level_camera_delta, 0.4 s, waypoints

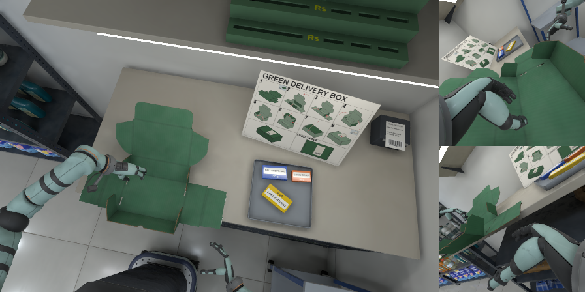R -36 1020 -71, -94 17 29, 32 17 93, 81, tips 13 -10 103, 18 89 104, 4 89 105. L -303 911 206, 1 99 -12, -98 -1 -19, 38, tips 13 -13 104, 18 -63 106, 3 -64 105. Base. Camera 1861, 1 94 34, 100 -1 0

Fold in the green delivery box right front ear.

R500499499500499500500t499501500m500500500 L461486522509530507498t500498500i500500499m500500500 B500500500
